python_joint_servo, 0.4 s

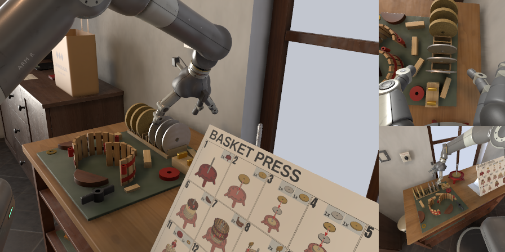R joints -24 42 9 73 6 75 -25, 579 456 952, -19 46 -86, 92 39 1, 126, tips 0 -75 176, 30 125 156, 0 73 178, -30 125 156. Torso joints 671. Base. Camera 345 -508 1316, 25 89 -38, 97 -26 3
arm.servo_j([-0.419, 0.728, 0.165, 1.281, 0.100, 1.301, -0.435])
arm.gripper.move(0.126)
arm.move_thumb(0.000, -0.075, 0.176)
arm.move_index(0.030, 0.125, 0.156)
arm.move_middle(0.000, 0.073, 0.178)
arm.move_ring(-0.030, 0.125, 0.156)
torso.move(0.671)
base.move(0.000, 0.000, 0.000)

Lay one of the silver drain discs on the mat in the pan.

arm.servo_j([-0.417, 0.753, 0.169, 1.300, 0.120, 1.254, -0.439])
arm.move_thumb(0.000, -0.076, 0.176)
arm.move_index(0.030, 0.125, 0.157)
arm.move_ring(-0.030, 0.125, 0.157)
